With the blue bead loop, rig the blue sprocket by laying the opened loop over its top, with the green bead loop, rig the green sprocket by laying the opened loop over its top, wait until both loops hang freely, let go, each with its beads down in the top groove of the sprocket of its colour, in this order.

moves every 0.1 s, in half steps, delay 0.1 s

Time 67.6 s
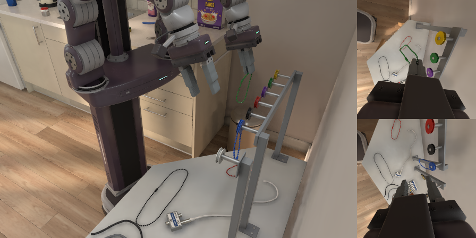C537 R517589395536591478577458452050e442520448 L556598443530594482577465447004e503520508

L504484505498496501500
hold
hold
hold
hold
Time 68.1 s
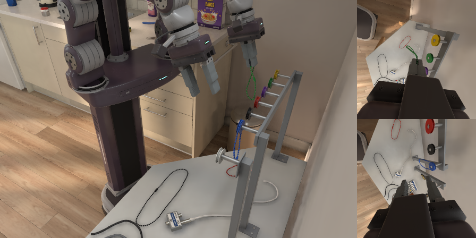C537 R517589395536591478577458452050e442520448 L557594444529594482580465450004e502519510

hold
hold
hold
hold
hold
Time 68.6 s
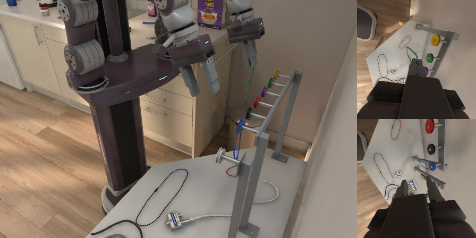C537 R517589395536591478577458452050e442520448 L557594444529594482579465450004e502519510

hold
hold
hold
hold
hold
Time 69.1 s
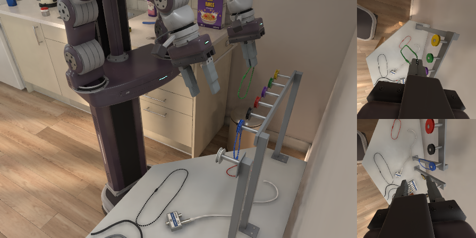C537 R517589395536591478577458452050e442520448 L557594444529594482579465450004e502519510

hold
hold
hold
hold
hold
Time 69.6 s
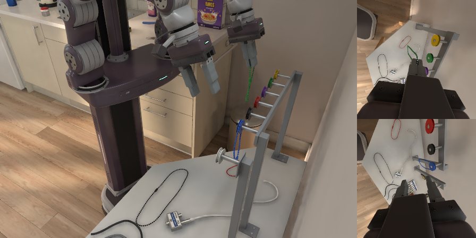C537 R517589395536591478577458452050e442520448 L557594444529594482579465450004e502519510

hold
hold
hold
hold
hold
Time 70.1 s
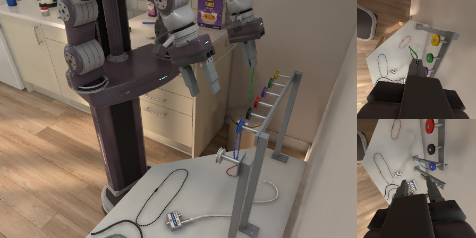C537 R517589395536591478577458452050e442520448 L557594444529594482579465450004e502519510

hold
hold
hold
hold
hold
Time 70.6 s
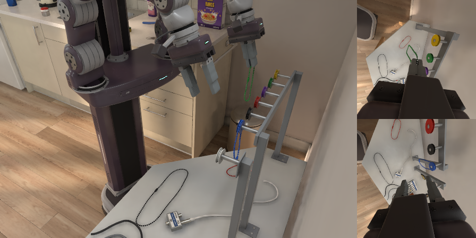C537 R517589395536591478577458452050e442520448 L557594444529594482579465450004e502519510

hold
hold
hold
hold
hold
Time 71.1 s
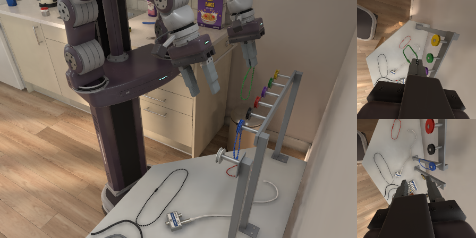C537 R517589395536591478577458452050e442520448 L557594444529594482579465450004e502519510

hold
hold
hold
hold
hold
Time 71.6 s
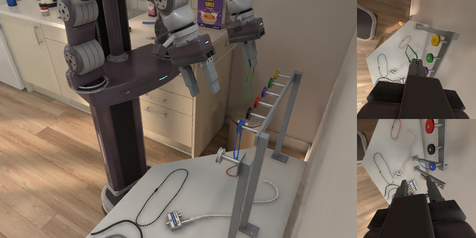C537 R517589395536591478577458452050e442520448 L557594444529594482579465450004e502519510

hold
hold
hold
hold
hold
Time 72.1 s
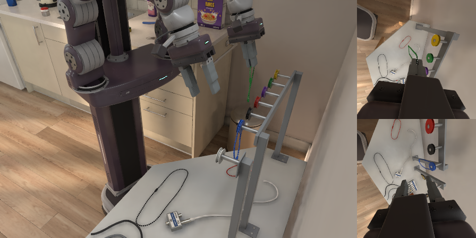C537 R517589395536591478577458452050e442520448 L557594444529594482579465450004e502519510

hold
hold
hold
hold
hold
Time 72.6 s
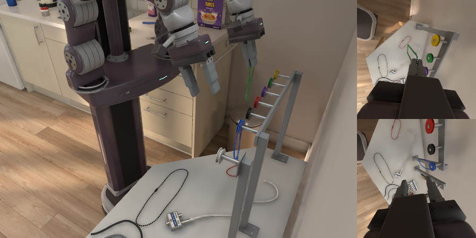C537 R517589395536591478577458452050e442520448 L557594444529594482579465450004e502519510

hold
hold
hold
hold
hold
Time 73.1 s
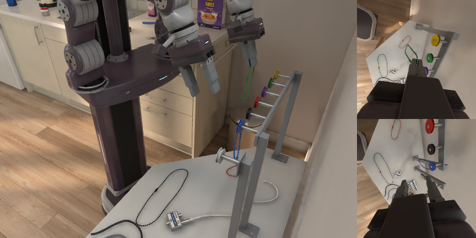C537 R517589395536591478577458452050e442520448 L557594444529594482579465450004e502519510

hold
hold
hold
hold
hold
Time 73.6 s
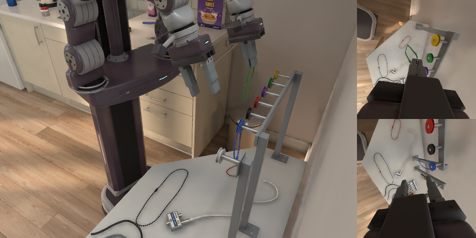C537 R517589395536591478577458452050e442520448 L557594444529594482579465450004e502519510

hold
hold
hold
hold
hold
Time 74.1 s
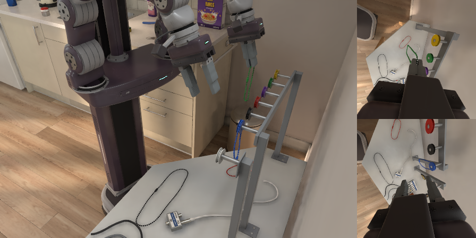C537 R517589395536591478577458452050e442520448 L557594444529594482579465450004e502519510

hold
hold
hold
hold
hold
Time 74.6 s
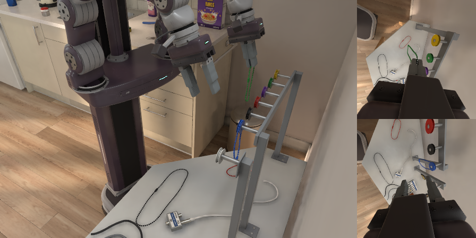C537 R517589395536591478577458452050e442520448 L557594444529594482579465450004e502519510

hold
hold
hold
hold
hold
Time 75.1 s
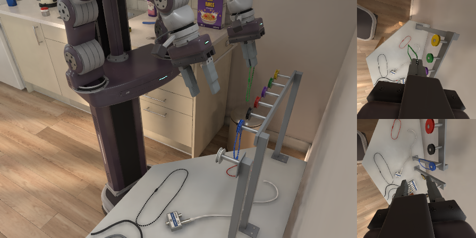C537 R517589395536591478577458452050e442520448 L557594444529594482579465450004e502519510

hold
hold
hold
hold
hold
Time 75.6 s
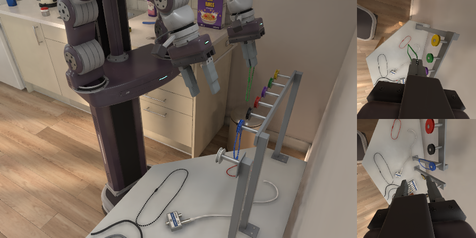C537 R517589395536591478577458452050e442520448 L557594444529594482579465450004e502519510

hold
hold
hold
hold
hold
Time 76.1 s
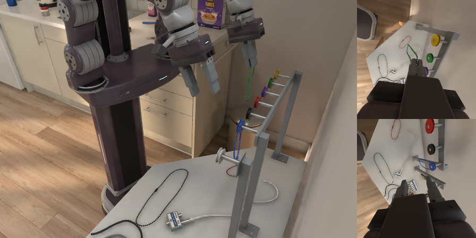C537 R517589395536591478577458452050e442520448 L557594444529594482579465450004e502519510

hold
hold
hold
hold
hold
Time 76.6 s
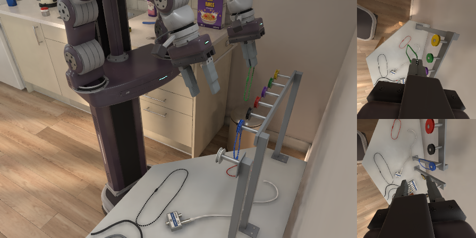C537 R517589395536591478577458452050e442520448 L557594444529594482579465450004e502519510

hold
hold
hold
hold
hold
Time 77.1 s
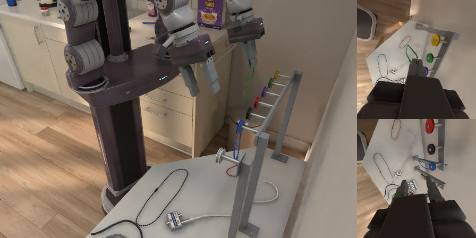C537 R517589395536591478577458452050e442520448 L557594444529594482579465450004e502519510

hold
hold
hold
hold
hold
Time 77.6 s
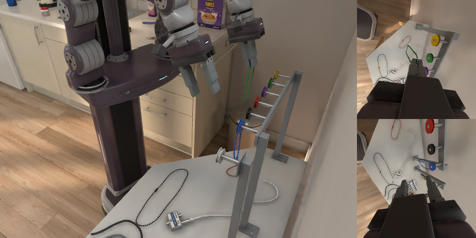C537 R517589395536591478577458452050e442520448 L557594444529594482579465450004e502519510

hold
hold
hold
hold
hold
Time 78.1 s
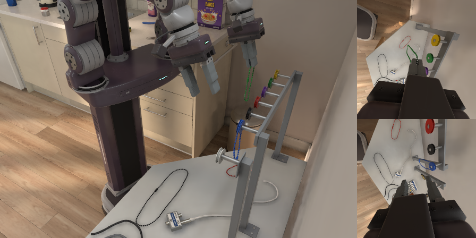C537 R517589395536591478577458452050e442520448 L557594444529594482579465450004e502519510

hold
hold
hold
hold
hold
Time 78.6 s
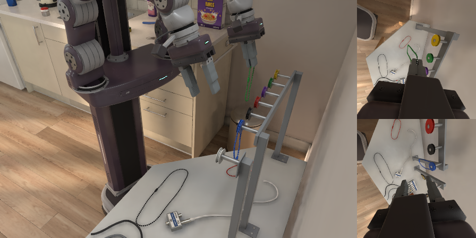C537 R517589395536591478577458452050e442520448 L557594444529594482579465450004e502519510

hold
hold
hold
hold
hold
hold
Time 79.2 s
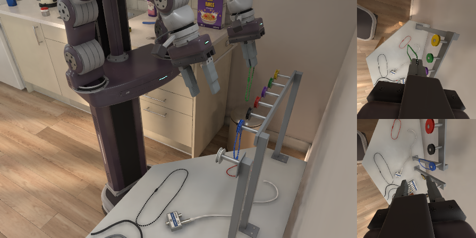C537 R517589395536591478577458452050e442520448 L557594444529594482579465450004e502519510

hold
hold
hold
hold
hold
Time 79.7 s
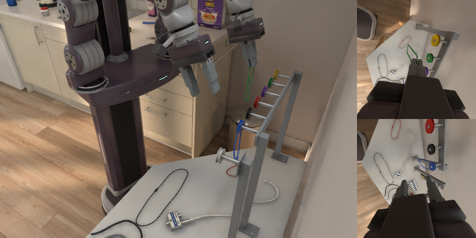C537 R517589395536591478577458452050e442520448 L557594444529594482579465450004e502519510

hold
hold
hold
hold
hold
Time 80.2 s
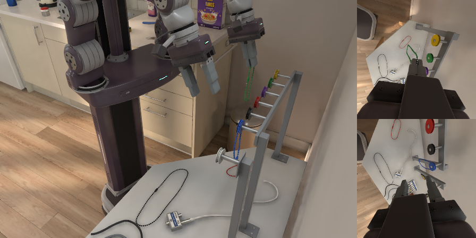C537 R517589395536591478577458452050e442520448 L557594444529594482579465450004e502519510

hold
hold
hold
hold
hold
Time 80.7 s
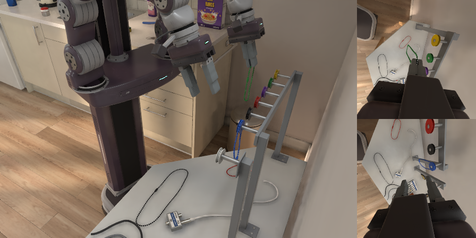C537 R517589395536591478577458452050e442520448 L557594444529594482579465450004e502519510

hold
hold
hold
hold
hold
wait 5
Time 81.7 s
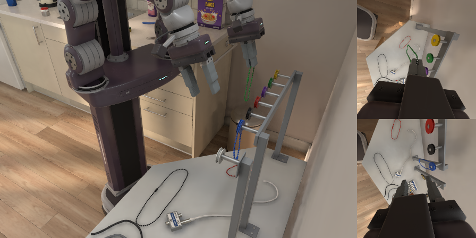C537 R517589395536591478577458452050e442520448 L557594444529594482579465450004e502519510

hold
hold
hold
hold
hold
hold
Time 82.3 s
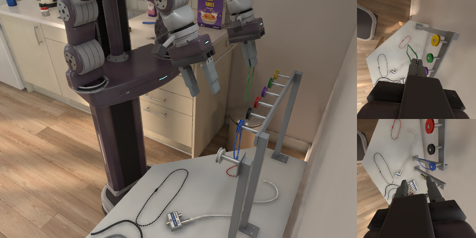C537 R517589395536591478577458452050e442520448 L557594444529594482579465450004e502519510

hold
hold
hold
hold
hold
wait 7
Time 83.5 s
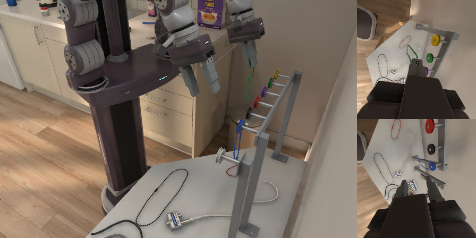C537 R517589395536591478577458452050e442520448 L557594444529594482579465450004e502519510

hold
hold
hold
hold
hold
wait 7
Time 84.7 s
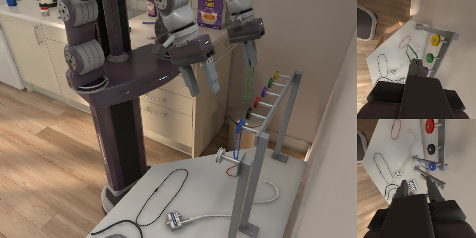C537 R517589395536591478577458452050e442520448 L557594444529594482579465450004e502519510

hold
hold
hold
hold
hold
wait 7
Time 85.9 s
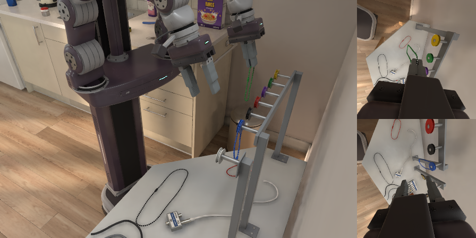C537 R517589395536591478577458452050e442520448 L557594444529594482579465450004e502519510

hold
hold
hold
hold
hold
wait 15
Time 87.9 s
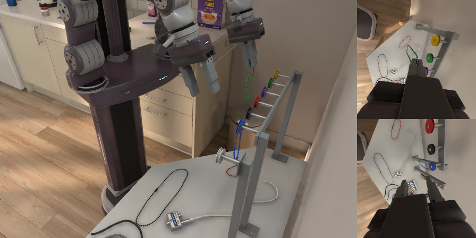C537 R517589395536591478577458452050e442520448 L557594444529594482579465450004e502519510

hold
hold
hold
hold
hold
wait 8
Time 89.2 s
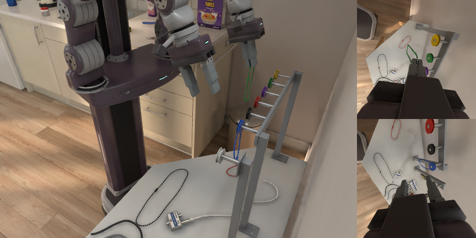C537 R517589395536591478577458452050e442520448 L557594444529594482579465450004e502519510

hold
hold
hold
hold
hold
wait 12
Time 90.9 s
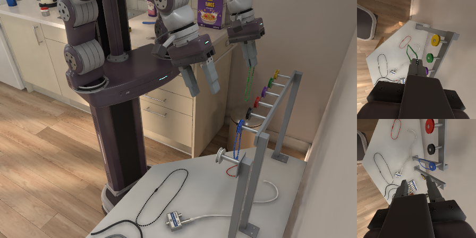C537 R517589395536591478577458452050e442520448 L557594444529594482579465450004e502519510

hold
hold
hold
hold
hold
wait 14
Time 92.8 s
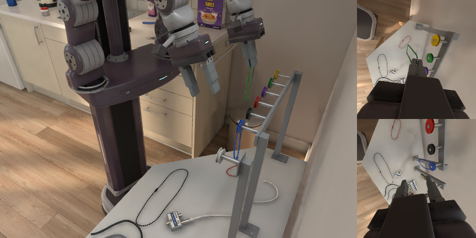C537 R517589395536591478577458452050e442520448 L557594444529594482579465450004e502519510

hold
hold
hold
hold
hold
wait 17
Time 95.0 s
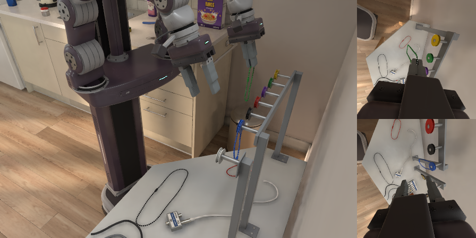C537 R517589395536591478577458452050e442520448 L557594444529594482579465450004e502519510

hold
hold
hold
hold
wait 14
L505498496
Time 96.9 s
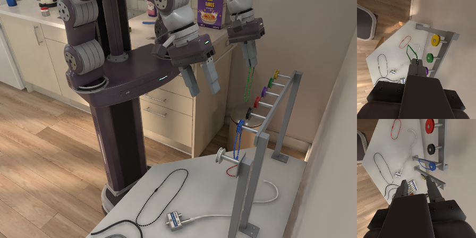C537 R517589395536591478577458452050e442520448 L557594444529594482579465450004e502519510

L514500488
L521502482
L526502478
L527500479
L524500482
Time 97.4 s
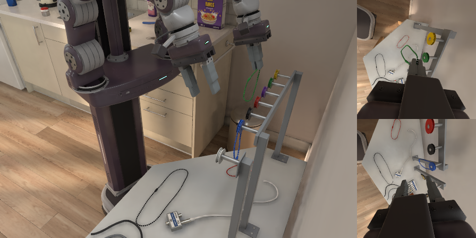C537 R517589395536591478577458452050e442520448 L561595440529594482580466450004e506521505

R497498503 L520500486
L517500489
L518502490
L519502489
L513506491
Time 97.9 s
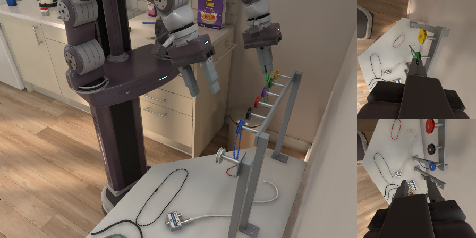C537 R517589395536591478577458452050e442520448 L567595436529594482580466450004e510524500

L510508494
L506510498
L500508500
hold
L498500501
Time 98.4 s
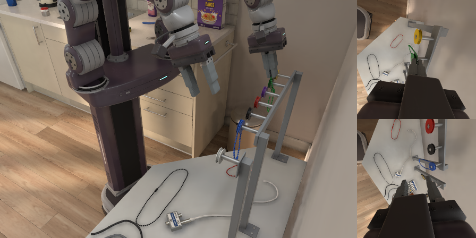C537 R517589395536591478577458452050e442520448 L570598434529594482580466450004e513526498

hold
hold
hold
hold
hold
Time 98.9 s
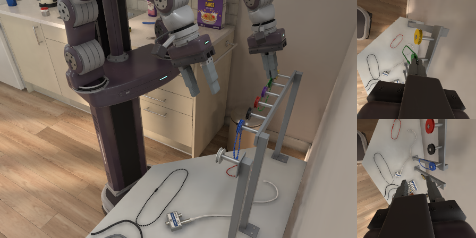C537 R517589395536591478577458452050e442520448 L570598434529594482579465450004e513526498

hold
hold
hold
hold
hold
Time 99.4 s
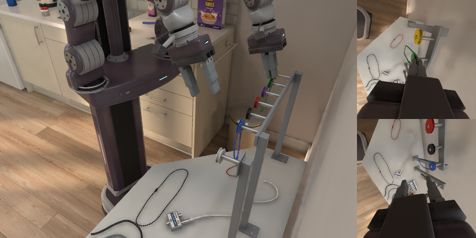C537 R517589395536591478577458452050e442520448 L570598434529594482579465450004e513526498

hold
hold
hold
hold
hold
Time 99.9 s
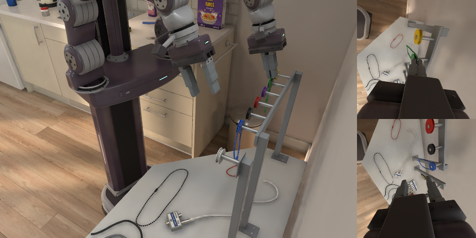C537 R517589395536591478577458452050e442520448 L570598434529594482579465450004e513526498

hold
hold
hold
hold
hold
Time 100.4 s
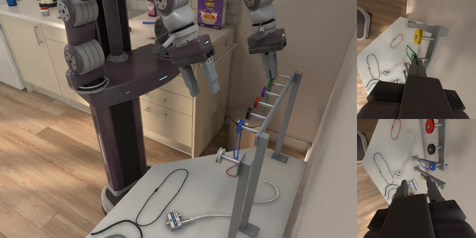C537 R517589395536591478577458452050e442520448 L570598434529594482579465450004e513526498

hold
hold
hold
hold
hold
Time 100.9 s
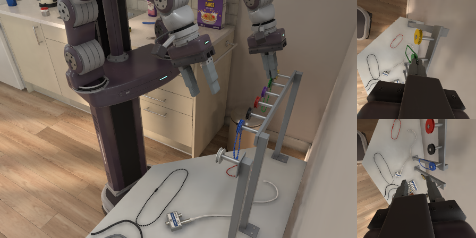C537 R517589395536591478577458452050e442520448 L570598434529594482579465450004e513526498

hold
hold
hold
hold
hold
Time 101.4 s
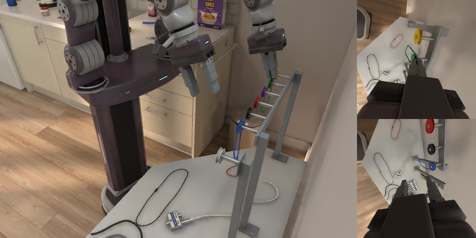C537 R517589395536591478577458452050e442520448 L570598434529594482579465450004e513526498

hold
hold
hold
hold
hold
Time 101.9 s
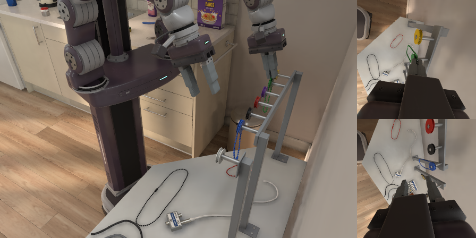C537 R517589395536591478577458452050e442520448 L570598434529594482579465450004e513526498

hold
hold
hold
hold
hold
